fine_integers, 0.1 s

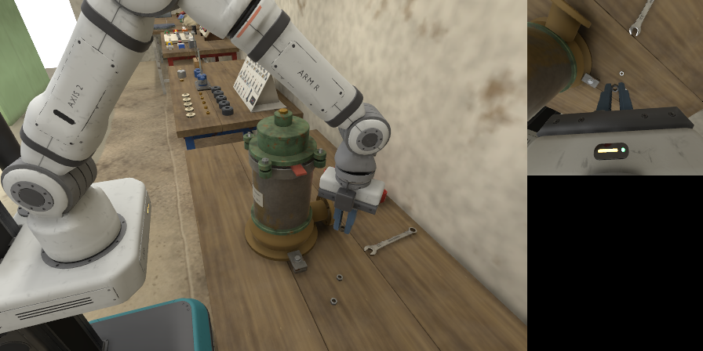R 596 -146 149, 0 0 -100, 70 -72 0, 12. Base. Camera 328 -515 582, 21 79 -58, 96 -26 -2
59629,-14626,14933,-29088,-11761,-19,1194,0,0,0

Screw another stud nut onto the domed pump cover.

60868,-12301,19907,-25457,-18336,-2,2,-11,0,0
